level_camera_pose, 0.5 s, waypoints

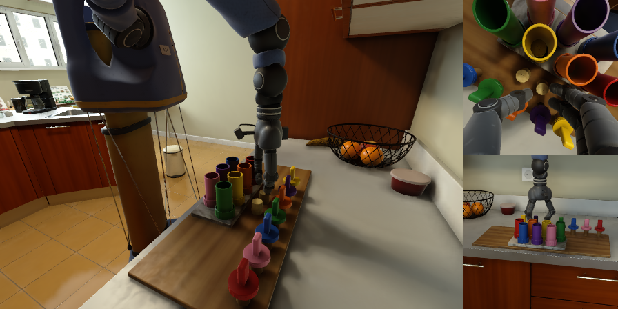R 88 286 516, 0 100 -1, -2 1 100, 30, tips 0 -27 177, 15 26 178, -15 26 178. Base. Camera 365, -1 37 93, 100 2 0
R522572379500600499498501600030t500500500i500500500m500500500 B500500500

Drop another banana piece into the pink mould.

R522578379500600499497501600027t500501500i500498500m500498499
